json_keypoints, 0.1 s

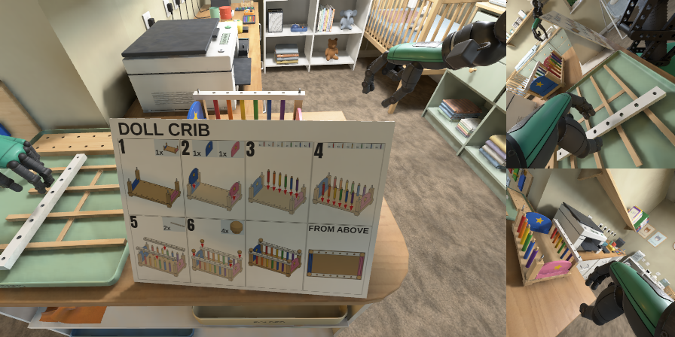R 688 -149 198, 20 21 -96, 67 69 29, 34, tips 15 22 124, 24 71 125, 6 71 125, -10 40 66, -21 39 60. L 401 583 81, 1 2 -100, -23 97 1, 42, tips 15 -18 124, 24 -75 126, 7 -76 125, -10 -40 66, -21 -39 59. Base. Head 11 34. Camera 170 18 457, 69 16 -71, 19 -98 -4
{"right": {"points": [664.3, -174.4, 313.1, 670.3, -167.3, 190.5, 706.1, -130.5, 206.2], "thumb": [14.9, 22.2, 124.3], "index": [23.7, 70.9, 125.1], "middle": [6.1, 71.0, 124.9], "ring": [-9.7, 40.3, 65.7], "little": [-21.4, 39.3, 59.6]}, "left": {"points": [399.0, 581.2, 200.7, 393.5, 613.4, 81.1, 408.1, 552.7, 80.4], "thumb": [14.9, -18.2, 124.4], "index": [23.9, -75.4, 125.5], "middle": [6.5, -75.8, 125.1], "ring": [-10.3, -40.4, 65.9], "little": [-21.1, -39.4, 59.5]}, "base": [0.0, 0.0, 0.000], "head": [0.199, 0.599]}

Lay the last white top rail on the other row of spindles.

{"right": {"points": [664.4, -174.4, 313.0, 670.4, -167.3, 190.4, 706.1, -130.5, 206.0], "thumb": [15.0, 22.3, 124.3], "index": [23.6, 70.6, 125.1], "ring": [-9.7, 39.6, 65.7], "little": [-20.9, 39.1, 59.6]}, "left": {"points": [401.4, 575.7, 181.3, 396.1, 608.0, 61.7, 410.3, 546.8, 61.0], "thumb": [14.8, -17.6, 124.4], "middle": [6.6, -75.2, 125.0], "little": [-20.7, -39.5, 59.6]}, "base": [0.1, -0.1, 0.000]}
